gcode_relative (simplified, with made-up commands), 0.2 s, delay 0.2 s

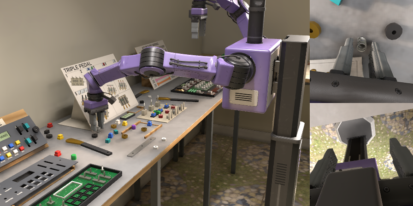R 334 -131 386, 0 0 -100, 0 -100 0, 94. L 631 298 27, -1 0 -100, 27 96 0, 30. Base. Camera -233 1546 597, 41 -86 -30, -90 -43 0

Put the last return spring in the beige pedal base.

T2 G91 G1 X-0.4 Y0.2 Z-0.5 A0.0 B0.0 C0.0 S9.5
